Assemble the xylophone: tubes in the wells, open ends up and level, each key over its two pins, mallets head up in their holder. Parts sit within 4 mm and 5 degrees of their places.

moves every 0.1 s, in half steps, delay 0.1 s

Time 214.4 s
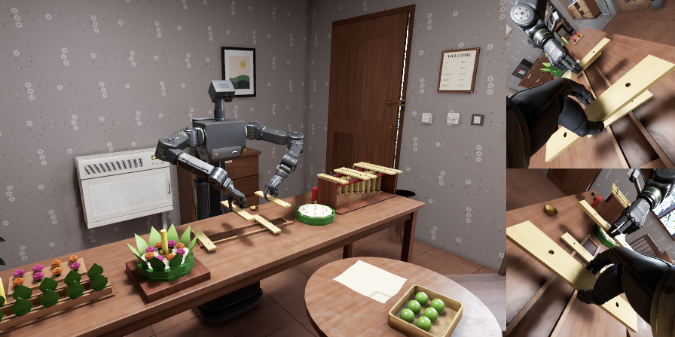C515 R480642616500600500585500552035t513515604i520563606m505563605r492534548l482534544e396573629 L522637642500600499585500553035t513484604i520437605m505437605r492466549l482466544e559581722

R596418555500496500500 L573404546500496500500
R595418553 L563418539
R592420550 L547436531r500499499
R576430544500498500500e567468506 L529460518502498501500
R559446534e556470508
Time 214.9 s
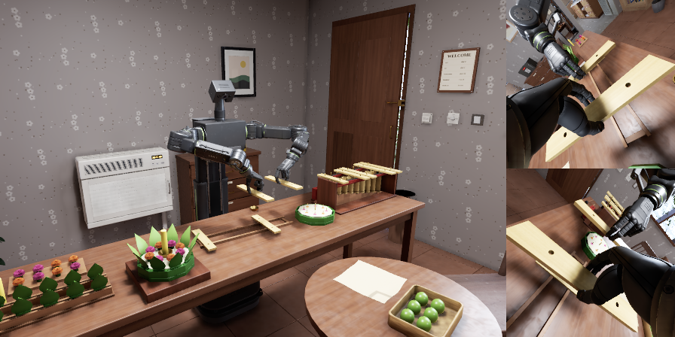C515 R501624628500600500584500554035t513515604i520563606m505563605r491534548l482534543e411564629 L536619651500600499583501555035t513484604i520437605m505437605r491465547l482465543e566573734

R534468521 L502492504
R515484510
hold
hold
hold
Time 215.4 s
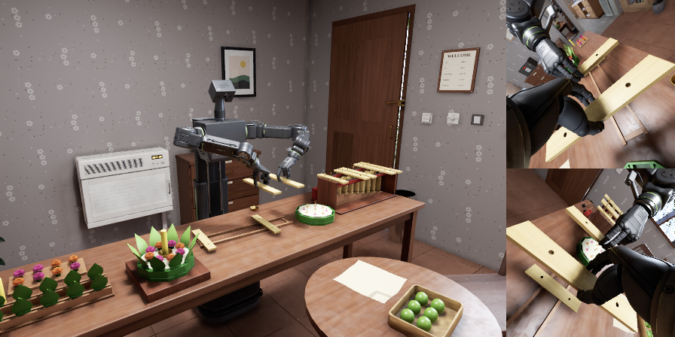C515 R507619631499600500584501555035t513515604i520563606m505563605r491534548l482534543e418560630 L537618651499600500583501556035t513484604i520437605m505437605r491465547l482465543e567572736

hold
hold
R496498502 L497500500
R494500501
hold
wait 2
